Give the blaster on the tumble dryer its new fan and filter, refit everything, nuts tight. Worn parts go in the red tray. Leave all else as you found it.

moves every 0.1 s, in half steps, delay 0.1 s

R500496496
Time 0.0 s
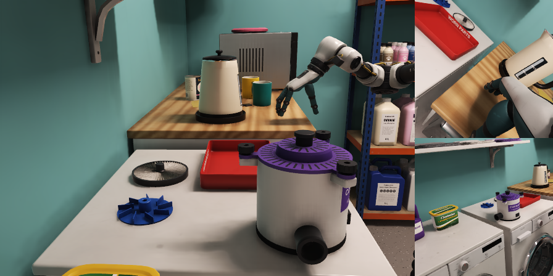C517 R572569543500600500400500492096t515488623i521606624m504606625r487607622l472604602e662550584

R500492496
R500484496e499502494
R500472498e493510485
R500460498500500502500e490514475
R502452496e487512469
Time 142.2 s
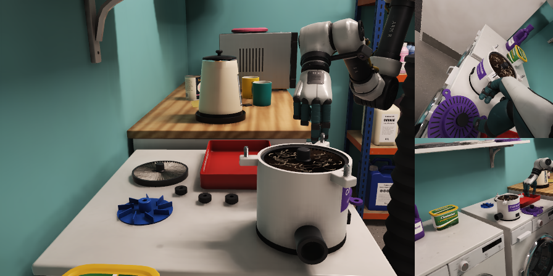C517 R556553435499600499472499404035t515522624i524572625m506572625r490541566l479539560e613544497

R472426421
R466436412r500499500
R463448408
R459458406
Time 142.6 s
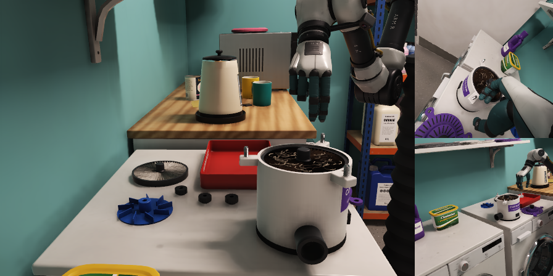C517 R550540420500600500472500404036t515521624i524572626m506573626r490540566l479539560e607535477

R459466406
R461476410
R466488420
R476506441
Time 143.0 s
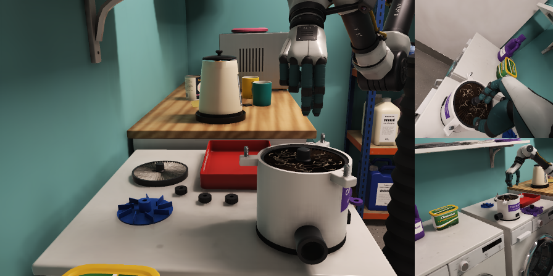C517 R541534402500600500472500404036t515521624i524572626m506573626r490540566l479539560e601524464

R485520464
R494528483
R501528494
R502522498
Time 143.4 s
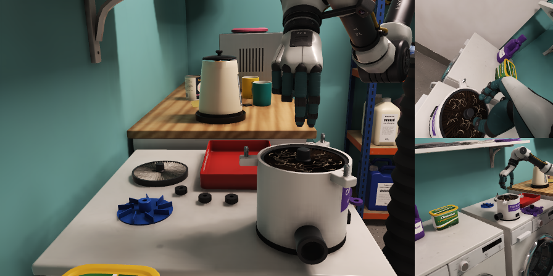C517 R538538396500600500472500404036t515521624i524572626m506573626r490540566l479539560e600522462

R504512500
hold
hold
hold
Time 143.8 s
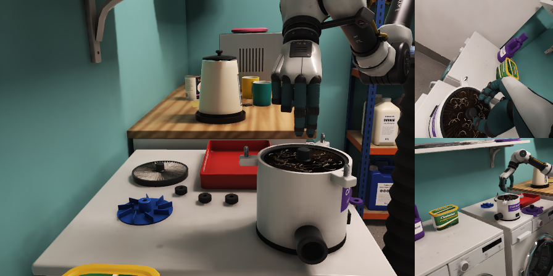C517 R538541396500600500472500404036t515521624i524572626m506573626r490540566l479539560e601523463

hold
hold
R504494500
hold
hold
R504496500
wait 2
R504514500
R504530500
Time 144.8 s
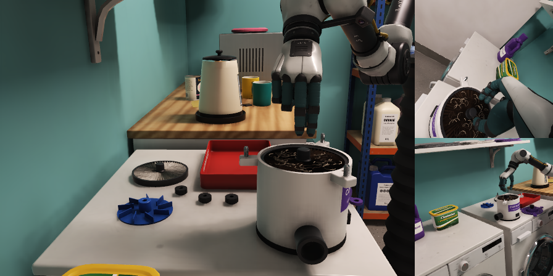C517 R538541396500600500472500404036t515521624i524572626m506573626r490540566l479539560e601523463

R504542500
R502542500
R502536500500500500500
R502526500t500505500i500494500m500494500
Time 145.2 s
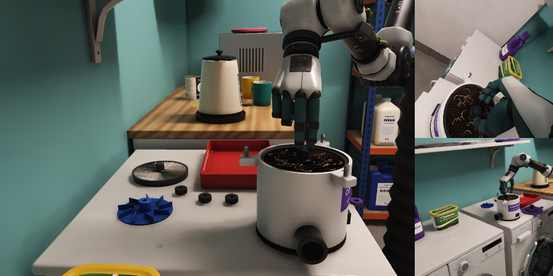C517 R538549396500600500472500404036t515521624i524572626m506573626r490540566l479539560e602526465

R502512500
Rt500505500i500494500m500494500
R504498500t500504500i500494500m500494500
Rt500504500i500494500m500494500
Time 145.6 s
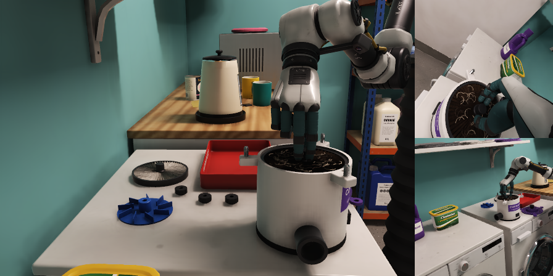C517 R538552396500600500472500404024t515527624i524565626m506566626r490540566l479539560e603526465

Rt500504500i500494500m500494500
Rt500505500i500494500m500494500
Rt500502499i500498499m500498499
Rt500508497i499496498m500496497r500501499l500500499
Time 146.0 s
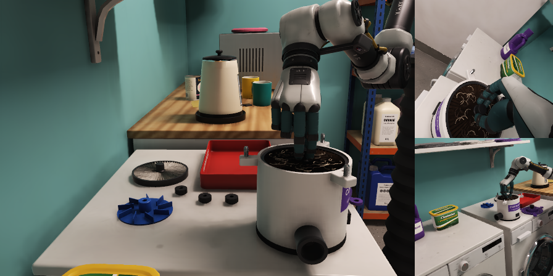C517 R538552396500600500472500404017t515529625i524560626m506561627r490540566l479539560e603526465

Rt501515495i498494497m500493496r500500497l500500497
Rt501518494i498492497m499491496
R502496500r500500497l501500497
Rt502517495r500500497l501501497
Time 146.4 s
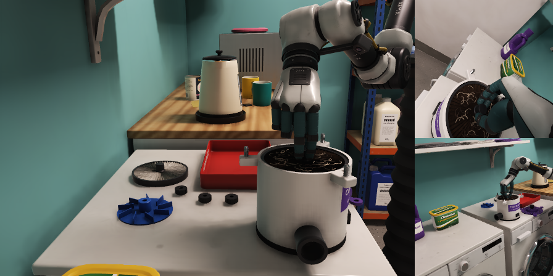C517 R538552396500600500472500404015t515530624i524559625m506561625r490540563l479539557e603526465

R502496500r500500497
R502490500r500500497l500500498
R502480500t501516495i499492497r500500497l500500498
R504464500
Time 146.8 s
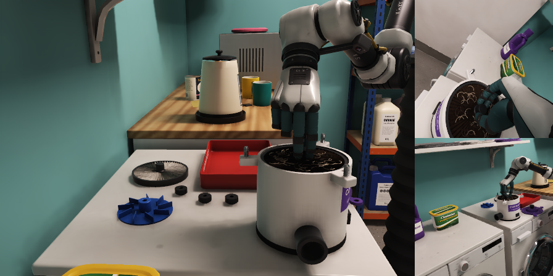C517 R538551396500600500472500404015t515530624i524559625m505561625r490540559l479540554e603526465

R504450500r500501498l500501498
R501440506
R496436516
R490446537r499501499l500501499
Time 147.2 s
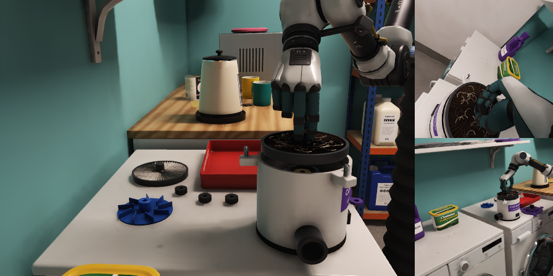C517 R538541397500600500472500404014t515530624i524559625m505561625r491541557l479541552e601524464

R482462564
R475482588
R472498604r500502499
R473510608
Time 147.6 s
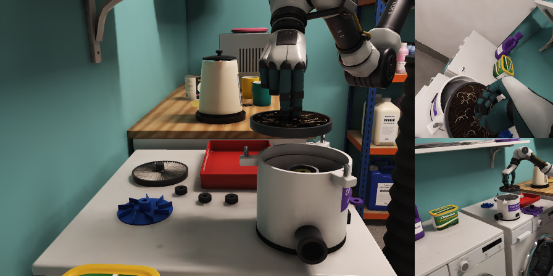C517 R533537412500600500472500404014t515530624i524559625m505561625r490542556l478542551e594527474

R473518610
R475522608
R477528608
R479530608
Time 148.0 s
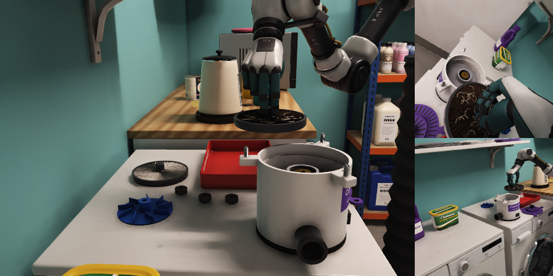C517 R528542433500600500472500404014t515530624i524559625m505561625r490543556l478542551e588532498

R481532609
R481532607
R483534607
R485534607
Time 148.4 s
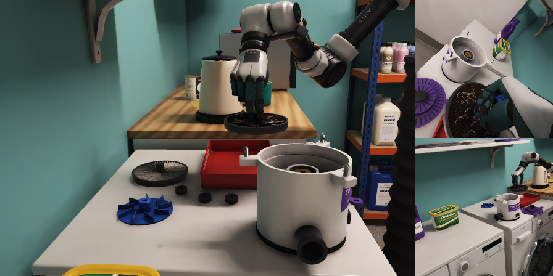C517 R524549454500600500472500404014t515530624i524559625m505561625r490543556l478542551e584528527

R487536607
R490538605
R492542604
R494544600
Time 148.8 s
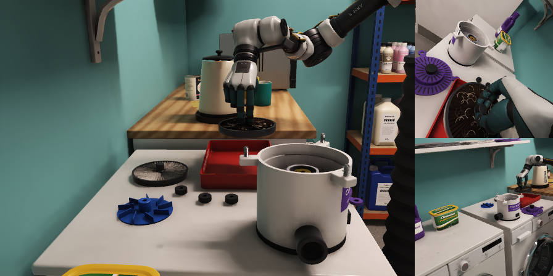C517 R521557474500600500473500404014t515530624i524559625m505561625r490543556l478542551e583512554

R495542590
R497540570
R499540546
R502536522
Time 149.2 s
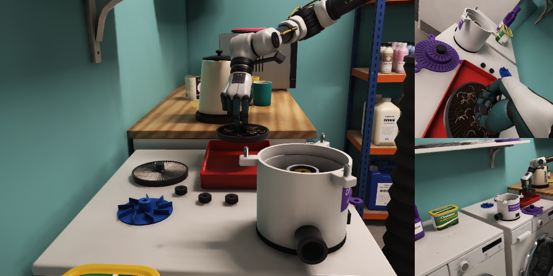C517 R521566489500600500473500404014t515530624i524559625m505561625r490543556l478542551e582497565

R501532508
R502522500
hold
R502500498
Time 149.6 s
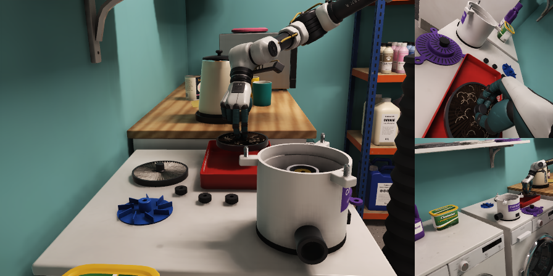C517 R521571490500600500473500404014t515530624i524559625m505561625r490543556l478542551e585502564

hold
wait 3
R502498496
hold
hold
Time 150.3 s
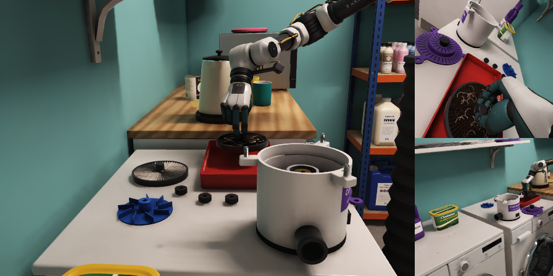C517 R521571490500600500473500404014t515530624i524559625m505561625r490543556l478542551e585503564

hold
hold
R501498494
R501502492
R501506492
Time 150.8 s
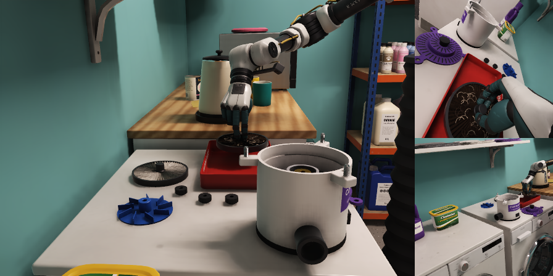C517 R521571489500600500473500404014t515530624i524559625m505561625r490543556l478542551e585504563

R503508494
R502508496
R502508498
R500508500
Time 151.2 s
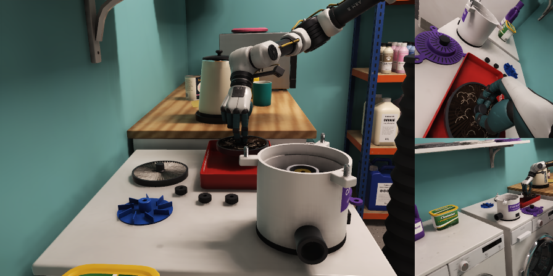C517 R521574489500600500472500404014t515530624i524559625m505561625r490543556l478542551e586508561

R500508498
R502508498
R502510498
R502510500
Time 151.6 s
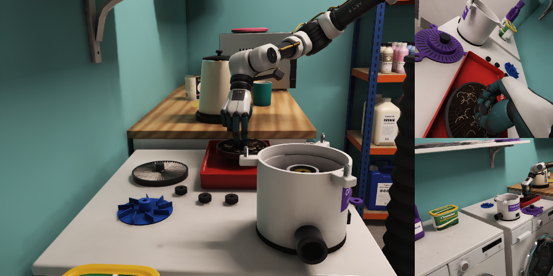C517 R521576489500600500473500404014t515530624i524559625m505561625r490543556l478542551e587510560

R502508498
R502508498
R502508498
R502508498
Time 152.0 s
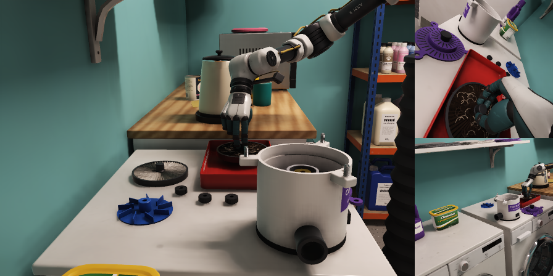C517 R521578489500600500473500404014t515531624i524559625m505561625r490543556l478542551e588512559

R502508498
R502508498
R502510498
R500508498t500516495i498491497m501493497
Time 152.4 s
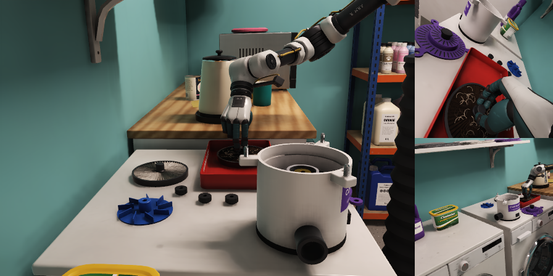C517 R521580489500600500473500404014t515531624i524559625m505560625r490543556l478542551e589514558

R502508498
R502508498
R502496498
R502496500
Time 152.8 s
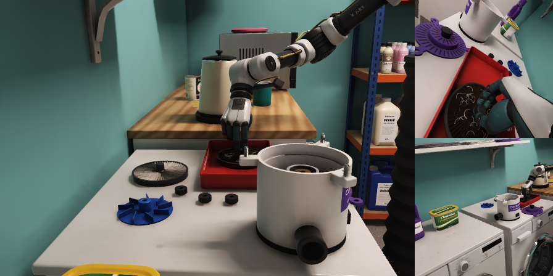C517 R521581488500600500472500404014t515531624i524558625m506560625r490543556l478542551e589515557

hold
hold
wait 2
Rt502516495
R504496498502500500500
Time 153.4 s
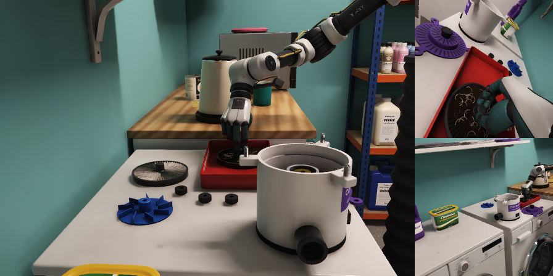C517 R521581489500600500473500404014t514531624i524558625m507560625r490543556l478542551e589515557

hold
hold
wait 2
R502502500
R502506500t503516495
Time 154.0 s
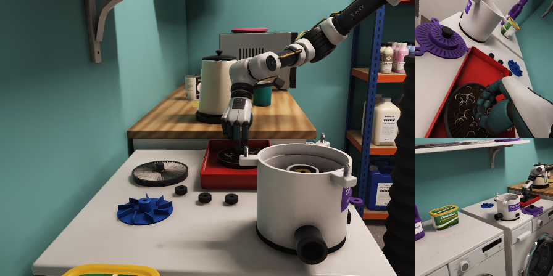C517 R521581489500600500473500404014t514531624i524558625m507560625r490543556l478542551e589515557

hold
R502496498
hold
hold
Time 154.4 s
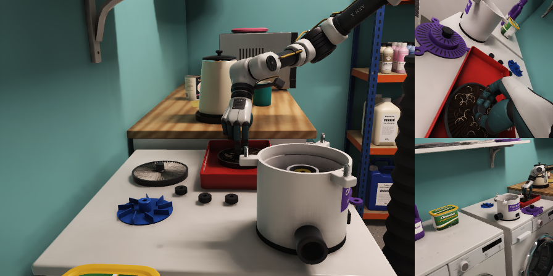C517 R521581489500600500473500404014t515530624i524558625m507560625r490543556l478542551e589515557

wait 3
Rt501509498i499496499m500496499
Rt499500500i500499500m500499500
Rt500498500i500502500m500502500
R500498500t500496500i500504500m500504500
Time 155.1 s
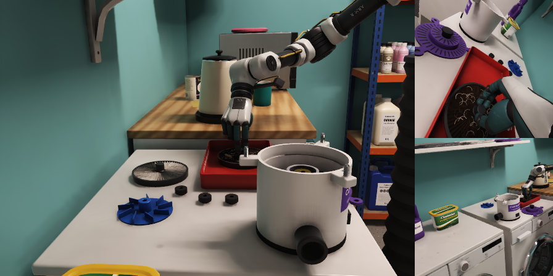C517 R521581489500600500473500404017t515529624i525559625m506561625r490543556l478542551e589515557

Rt500491500i501513500m500512500r500499502l500499501
Rt500491500i500513500m500511500r500497503l501497503
R502496498t500496500i499508500m500507500r500498506l501498505
Rr500499504
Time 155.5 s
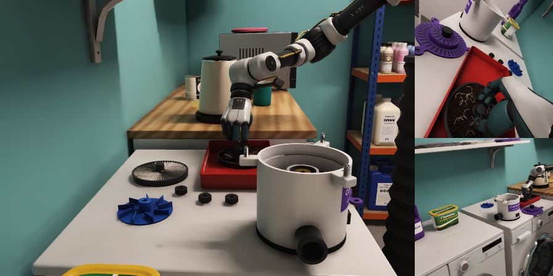C517 R521581489500600500473500404037t515520624i525572625m507573625r490540560l479539554e589515557

R502494498l500500502
R502488498r500500502l500500502
R502480498
R502472498r500500502
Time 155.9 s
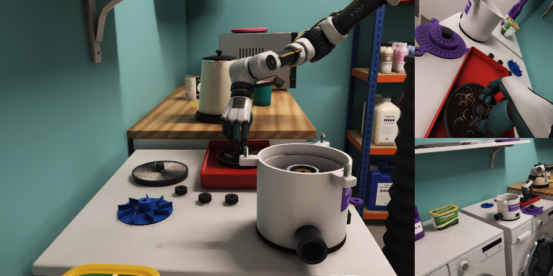C517 R521580489500600501472500404037t515521624i524572625m507573625r490540563l478539557e589514558

R503458488t500488500i500512500m500512500r500500502l500500502
R507442467t500486500i500514500m500514500r500500502
R512428439r500500502
R518424415i500505500
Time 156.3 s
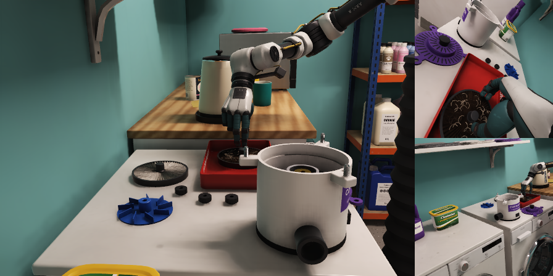C517 R522570484500600501473500404062t515509624i524585625m507585625r490540565l478539559e586511559

R522428400
R521434394
R521438390
R521442388
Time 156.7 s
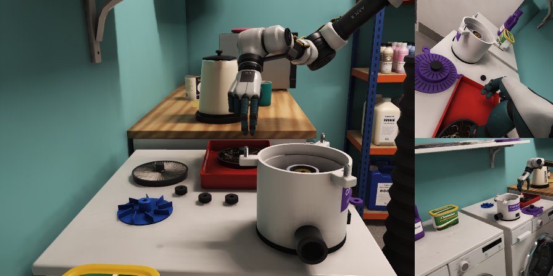C517 R525558464500600500472500404065t515507624i524587625m507586625r490540566l478539559e586524542

R523446388
R523450386
R523452386
R524456384
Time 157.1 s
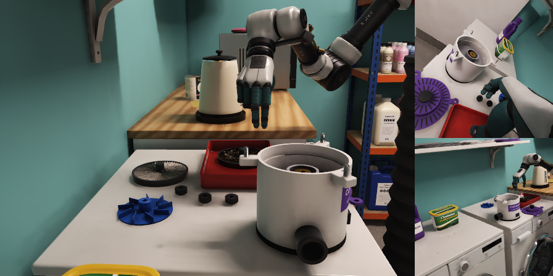C517 R529548443500600500472500404065t515507624i524587625m507586625r490540566l478539559e589534511

R526458384
R526462382
R526466384
R526470382
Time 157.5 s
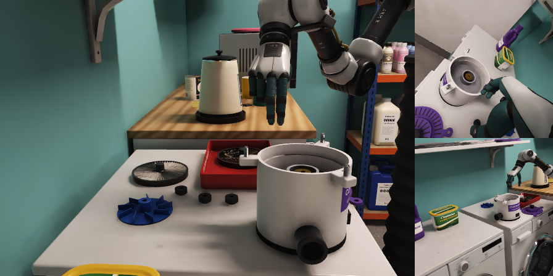C517 R533541420500600501472501404065t515507624i524587625m507586625r490540566l478539559e594531482

R523480388
R523488394
R518504417
R514518443
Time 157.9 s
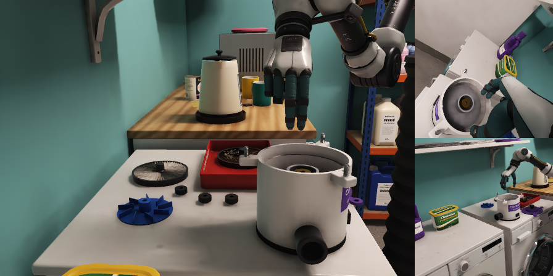C517 R537539400500600501473501404065t515507624i524587625m507587625r490540566l478539559e599524465

R509528469498500500500
R505530488
R504524498
hold
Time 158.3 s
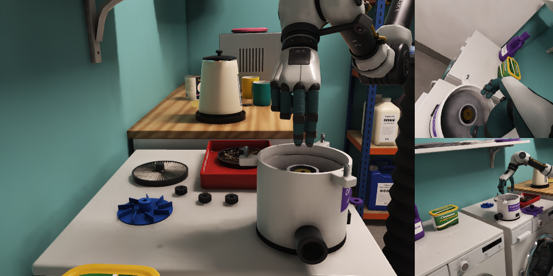C517 R538545396501600500473500404065t515507624i524587625m507586625r490540566l478539559e601524463

hold
hold
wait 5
R504512502
R504530502
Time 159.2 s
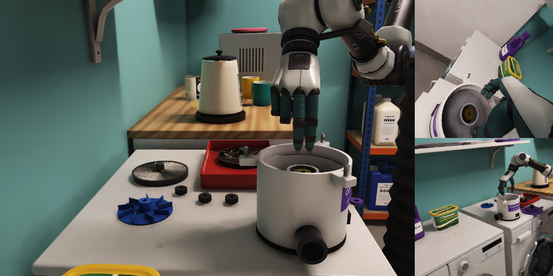C517 R538546396501600500473500404065t515507624i524587625m507586625r490540566l478539559e601525464

R504548502
R504550500
R504550500
R504544500500500502500
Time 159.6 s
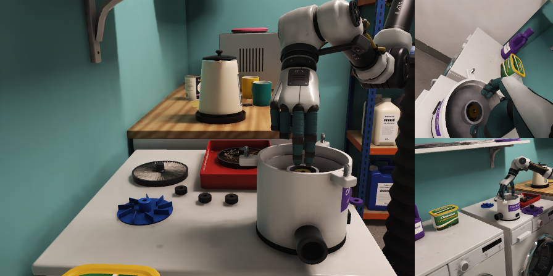C517 R538555396501600500473500404065t515507624i524587625m507586625r490540566l478539559e603527466

R502534500
R502526500t500506500i500495500m500495500
hold
R502502500t500506500i500495500m500495500
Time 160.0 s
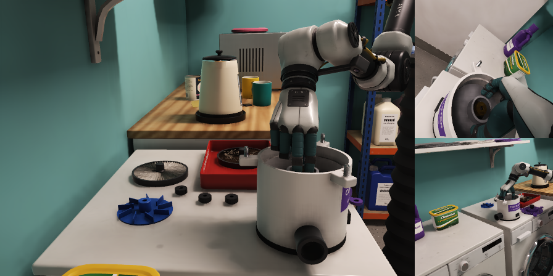C517 R538562396500600500473500404059t515510624i524584625m507584625r490540566l478539559e604528467

R504498500t500505500i500495500m500495500
Rt500504500i500495500m500495500
Rt500504500i500495500m500495500
Ri500499500m500499500
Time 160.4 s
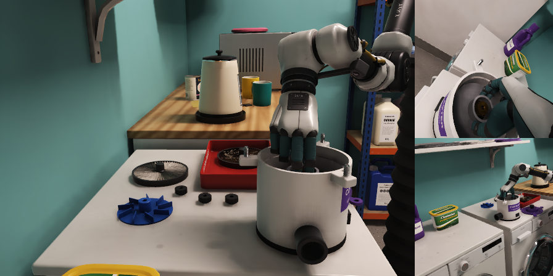C517 R538563396500600500473500404050t515514624i524579626m507579626r490540566l478539559e604528467

Rt501511499i499496500m500495499r500500498l501500498
Rt502519497i499492499m500492498r500500497
Rt502520496i499490498m499491497r500500497l501501497
Rt501521496i499488498m499489497r500500497
Rr500500497l501500498
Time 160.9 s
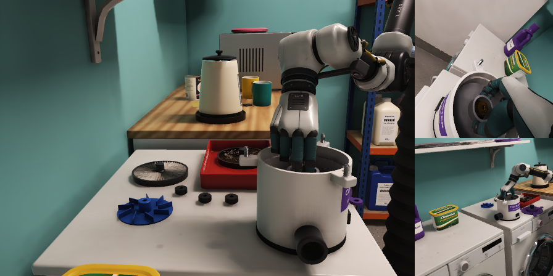C517 R538563396500600500473500404047t515516624i524578625m506578625r490540562l479540556e604529467

Rm500489498r500500497l500500498
Rr500500497l500500498
R502490500
R502482500r500501497l500501498
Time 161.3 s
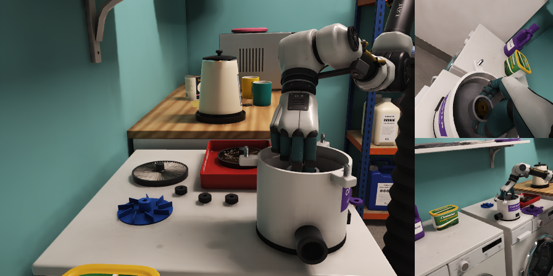C517 R538562396500600500473500404047t515516624i524578625m506578625r490540559l479540554e604528467

R502466500
R502450500
R504434498r499501499l500501499
R504424498
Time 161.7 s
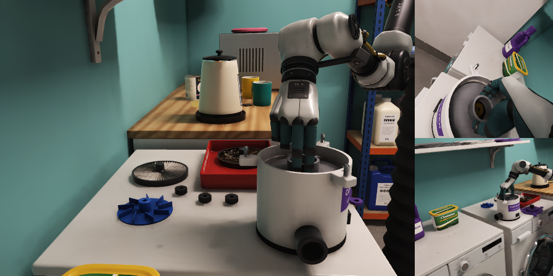C517 R538555396500600500472500404047t515516624i524578625m506578625r490541557l478541552e603527466

R512420503
R523426510r500501499
R546438525500496500500
R570450543500492500500
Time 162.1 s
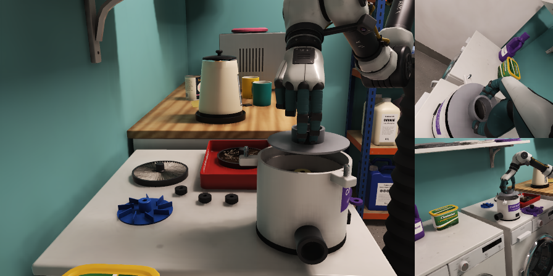C517 R542541398500600500473500404047t515516624i524578625m506578625r490542556l478542551e604526464

R584468567500488500500
R586484583502486498500
R575502596502488498500
R564512603502492498500
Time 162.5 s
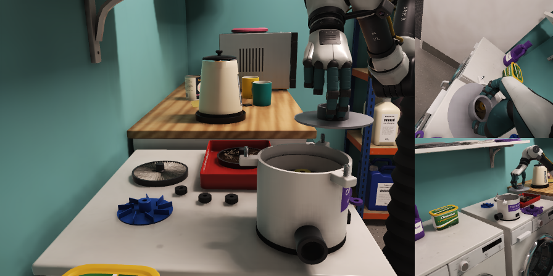C517 R557537412500600500481500402047t515516624i524578625m506578625r490543556l478542551e613534470

R551524610
R541530613500500498500
R529538615500508500500
R521540615500518500500
